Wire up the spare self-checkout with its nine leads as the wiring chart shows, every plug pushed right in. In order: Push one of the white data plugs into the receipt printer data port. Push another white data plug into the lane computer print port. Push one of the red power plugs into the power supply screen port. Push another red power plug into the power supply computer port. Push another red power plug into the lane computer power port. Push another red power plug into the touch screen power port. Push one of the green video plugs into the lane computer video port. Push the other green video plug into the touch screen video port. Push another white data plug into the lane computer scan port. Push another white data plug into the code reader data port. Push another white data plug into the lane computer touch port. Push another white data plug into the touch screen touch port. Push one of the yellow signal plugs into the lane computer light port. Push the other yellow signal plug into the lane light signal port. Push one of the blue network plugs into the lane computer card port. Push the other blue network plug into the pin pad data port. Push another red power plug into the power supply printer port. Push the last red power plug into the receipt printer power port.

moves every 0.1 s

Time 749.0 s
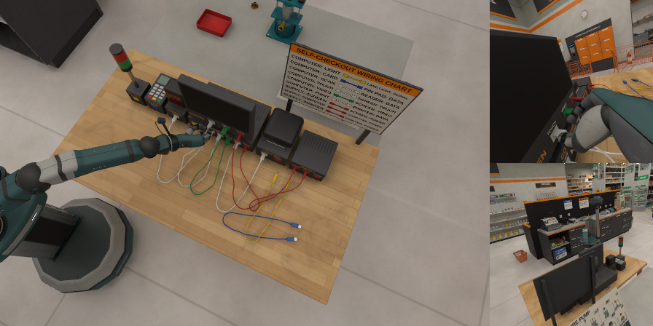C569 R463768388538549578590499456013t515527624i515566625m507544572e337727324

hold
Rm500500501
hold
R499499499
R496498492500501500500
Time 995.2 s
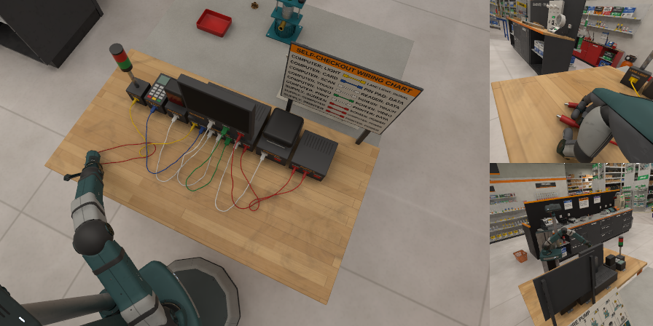C569 R336810365457591499497500600012t518528606i518566607m507543574e399712277

hold
Rt499499501i499501501
Rt500504501i500496501
hold
hold
Rt500503500i501495500
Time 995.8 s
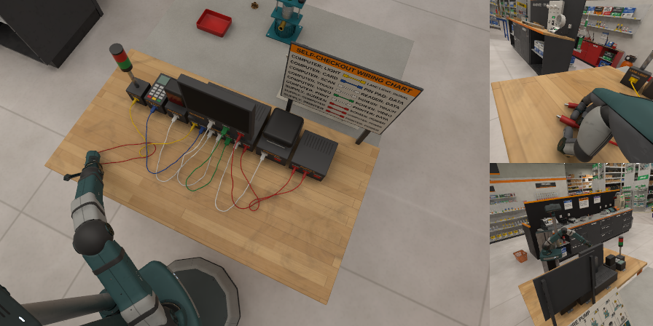C569 R335810365457591499497500600007t518531606i518563608m507543574e399712277

hold
Rt499498500i500495500
Rt499496501i500496501
Ri500496501
Rt499497501i500496501
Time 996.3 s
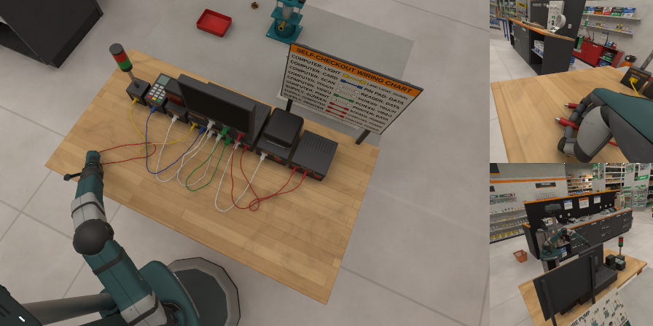C569 R335810365457590499497500600004t518531606i519557607m507543574e399712277

Ri500496501
Ri500495500
Rt499501500i500499499
Rt500505498i501497497m500500498
Rt500509497i501495496m500500497
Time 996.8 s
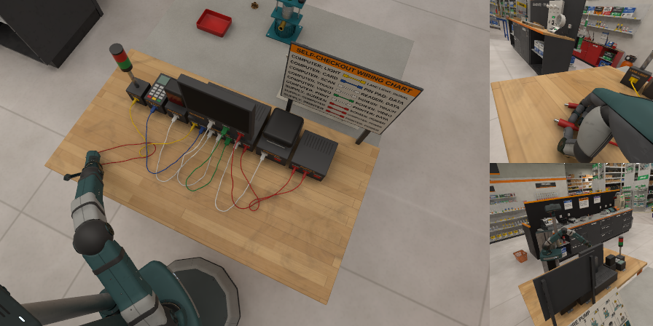C569 R335810365458591499497500600003t518531605i519554607m507543574e399712277

Rm500500497
Rt500507498i502492497m500500497
Rm500500497
Rm500500497
R500504500i499491495m500500497
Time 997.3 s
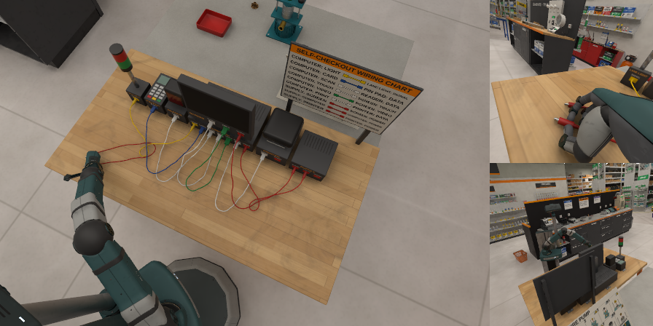C569 R336810365457591499497500600001t519534606i522555609m507544569e399712277

hold
R500504500500501501500m500500497
R501503500500503503500
R501503499500506507500m500500497
R501503499500509511500
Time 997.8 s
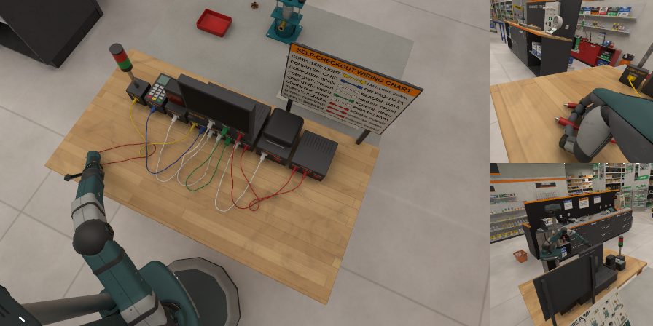C569 R335810365453588501501499600000t519534606i519555608m507544565e399711276

R501502499500510513500
R501502499501511514500m500501499
R500503499501510514500
R500503499502508512500
R500502499502506511500
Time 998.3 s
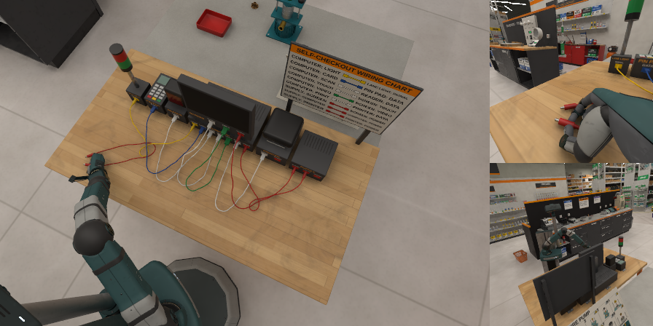C569 R335810365435575512517500599001t519534606i519555608m507545563e399711276

R500502499502506512500
R500503500502506512500
R500503500502505510500
R500502500502503507500
hold
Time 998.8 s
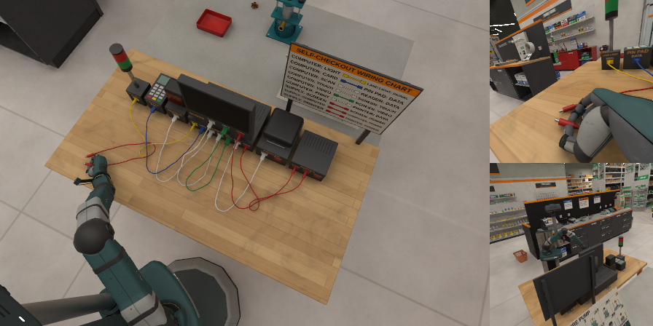C569 R334809366424562520526500597001t519534606i519555608m507545563e399713277

hold
hold
Rt500503498i500495498
Rt499500500i500499500
Rt500498500i500502500
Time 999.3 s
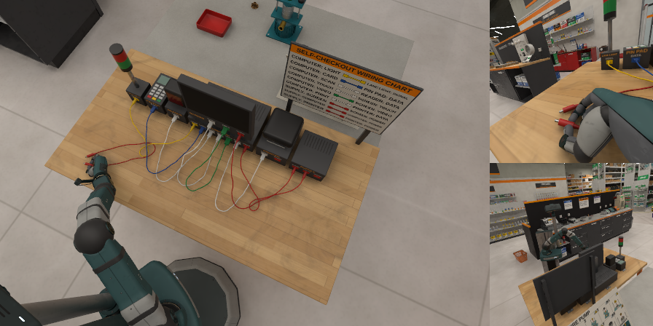C569 R334809366424562521526499597001t519534607i519556609m507545563e399713277

Rt500495501i500504499
Ri500503499
Rt500498500
Rt500502499
Rt500503499
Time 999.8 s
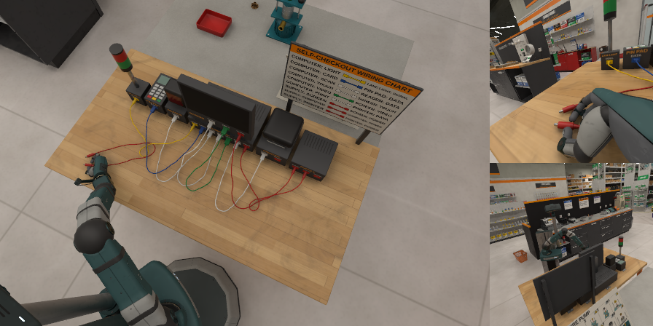C569 R334809366424562521526499597006t519530607i519559608m507544563e399713277

hold
hold
hold
Rt499505500i500495500m500499512
hold
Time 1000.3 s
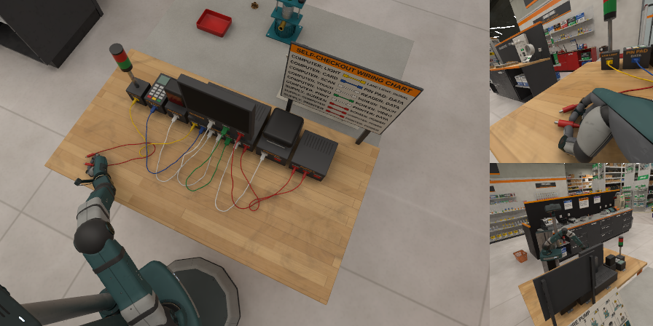C569 R335809366424562521526499597001t518534607i519557608m507543568e399713277

Ri500495500
Rt500503498i501496498m500501504
Rt501510494i502490493m500501499
Rt502516490i504484489m500500497
Rt502518490i504484489m500500497
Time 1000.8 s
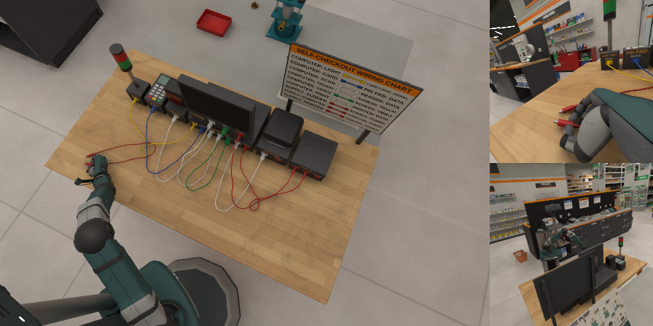C569 R335809366424562521526499597000t518535606i519556608m507543570e399713277

Rm500500497
R499503498m500500497
Rm500500497
R499501498m500500497
R499494499
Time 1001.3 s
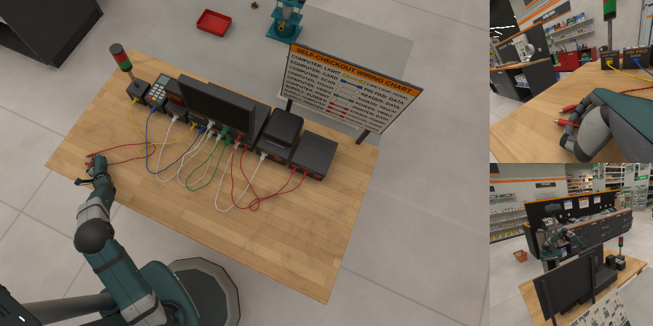C569 R335809366424562521526499597000t518535607i519556608m507543566e399713277

R500483499m500500497
R502470499502502505500t501516491i503485491m500501498
R504462499504504510500t500511493i502489493m500501498
R506462499505505514500t500508496i502492496m500501498
R506464499506505516500m500501499
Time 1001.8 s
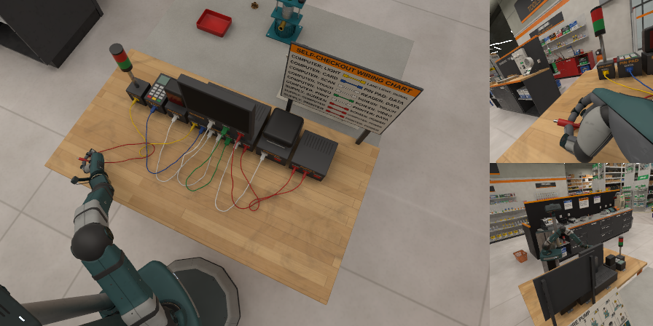C569 R336792366417549528531499595000t518535607i520556608m507544563e402705273

R507466498507505518500t501509495i501491495m500501499
R507467499507505518500t501511494i501489494
R507467499507504518500t501512493i501488492
R507467499506503519500t501514492i501486491
R506466499507502519500t501516491i501485490
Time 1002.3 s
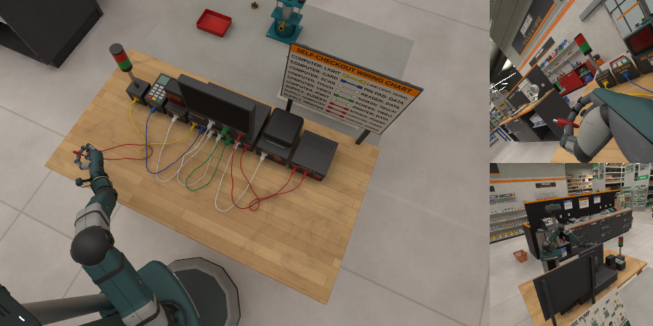C569 R339774365409516538538499592000t518535607i521556609m507545562e404701270

R506464499507502519500t502517489i501483488
R507461499507501519500
R507457499507500519500
R507453499507500518500
R506449499506499517500
